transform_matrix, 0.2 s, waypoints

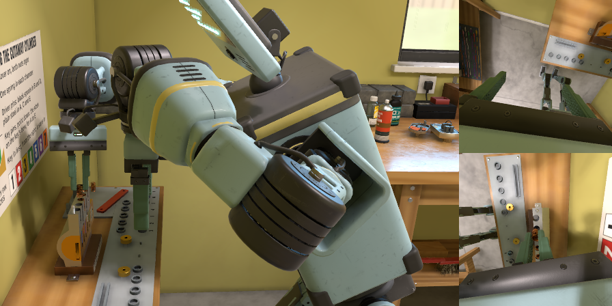R 499 34 181, 0 20 -98, 99 16 3, 12. L 352 307 267, 1 0 -100, 0 -100 0, 110. Base. Camera 310 1020 608, -12 -93 -34, -99 11 4
right matrix: -0.166 0.986 -0.002 0.499 0.967 0.163 0.197 0.034 0.195 0.031 -0.980 0.181; gripper: 0.012
left matrix: 1.000 0.001 0.007 0.352 0.001 -1.000 0.001 0.307 0.007 -0.001 -1.000 0.267; gripper: 0.110
base: 0.000 0.000 0.000

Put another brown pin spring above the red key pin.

right matrix: -0.166 0.986 0.001 0.501 0.966 0.163 0.202 0.037 0.199 0.034 -0.979 0.173; gripper: 0.000
left matrix: 1.000 0.001 0.008 0.352 0.001 -1.000 0.001 0.307 0.008 -0.001 -1.000 0.267
